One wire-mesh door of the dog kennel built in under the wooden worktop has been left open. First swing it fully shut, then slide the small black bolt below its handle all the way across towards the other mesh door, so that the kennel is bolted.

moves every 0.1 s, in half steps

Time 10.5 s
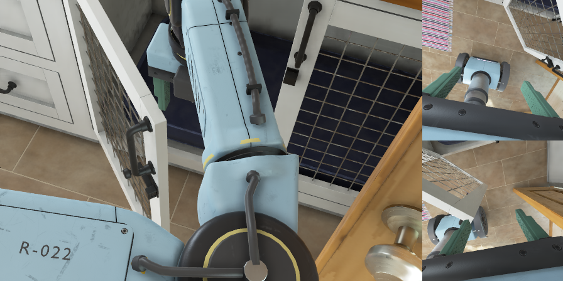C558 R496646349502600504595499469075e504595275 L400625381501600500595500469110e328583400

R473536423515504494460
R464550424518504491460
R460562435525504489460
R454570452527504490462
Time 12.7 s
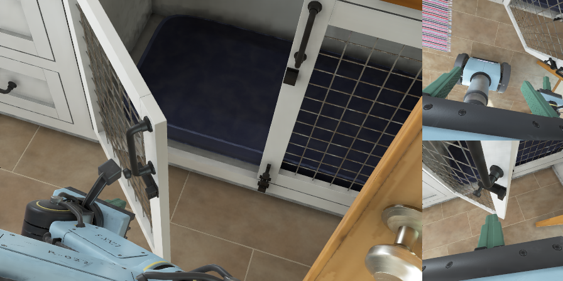C558 R467700342527578556591498459000e500616270 L400633381500600500595500469110e328590400

R500548500e498548501 L500548500e500546500
R500546500e500546500 L500546500e500544500
R500544500e500544500 L500544500e500544500
R500542500e500544500 L500542500e500544500
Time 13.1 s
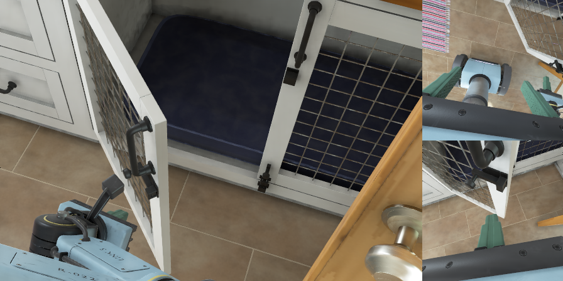C558 R467710342527578556591498459000e500626270 L400644381500600500595500469110e328600400

R500542500e500544500 L500542500e500544500
R499544498e500544500 L500544500e500544500
R500540500e500542500 L500540500e500542500
R500528500e502534499 L500528500e500534500
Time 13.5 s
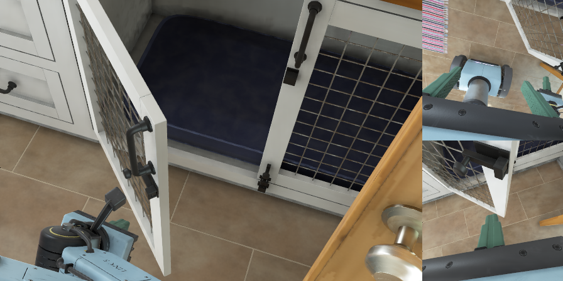C558 R467719342527578556591498459000e500635270 L400653381500600500595500469110e328610400

R500514500 L500512500
hold
hold
R500502500 L500504500
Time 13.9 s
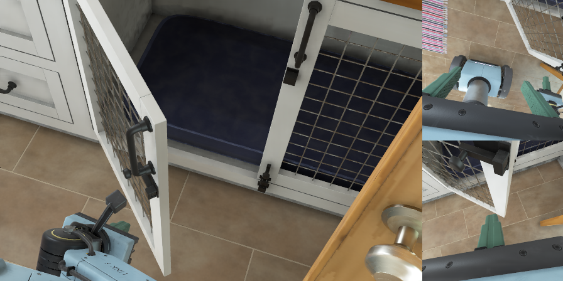C558 R467721342527578556591498459000e500637270 L400654381501600500595500469110e328612400

hold
R501500502
R513500515502502499500
R529500533503502498500
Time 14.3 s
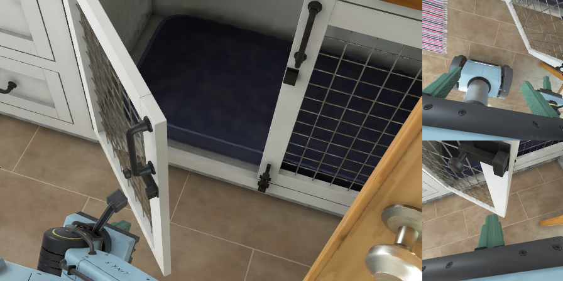C558 R469721343527578556591498459000e500637270 L400655381501600500595500469110e328612400

R540502550506502498500
R547502560506502498500
R551500557508502497500
R556500549508502497500
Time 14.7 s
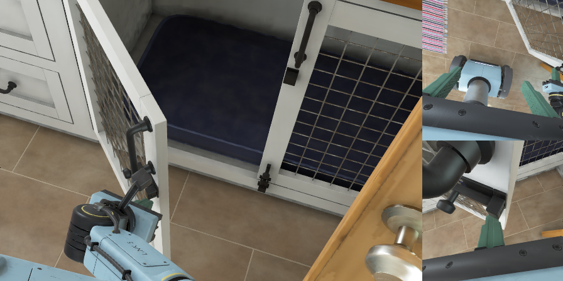C558 R478721355529575559591498458000e500639273 L400655381501600500595500469110e328612400

R566500546508504497500
R574500547508504497500
R578500552511504495500
R580500558511504495500
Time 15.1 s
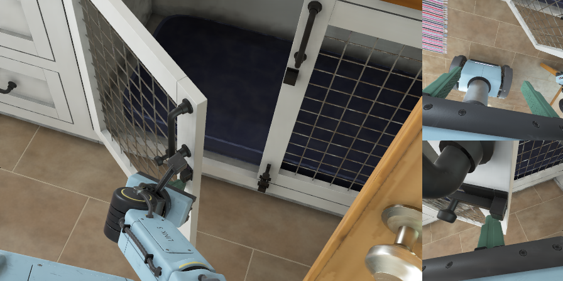C558 R494721366533570563589498455000e500639275 L400655381501600500595500469110e328612400

R580500565511504495500
R579500571511504495500e496520535
R574500574511504495500
R570500578511504495500
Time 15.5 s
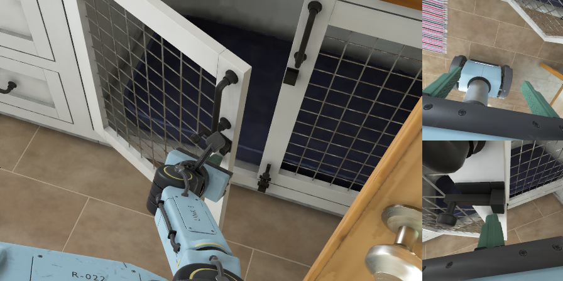C558 R511721381538563568588499452000e499644283 L400655381501600500595500469110e328612400

R564500580511504495500
R560500582511504495500
R554500580509504496500
R546500576509502496500
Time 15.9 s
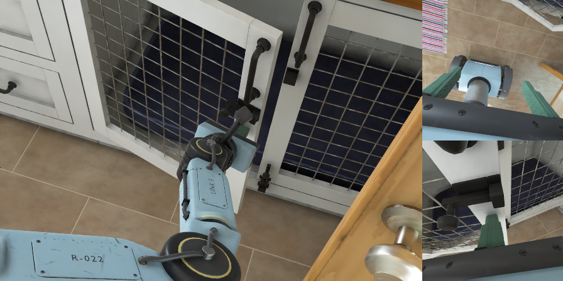C558 R524721398542557571586500449000e495652295 L400655381501600500595500469110e328612400

R538498572508502494500e474522569
R531500566506504495500e472518570
R525500558506504495500
R520502550505502496500
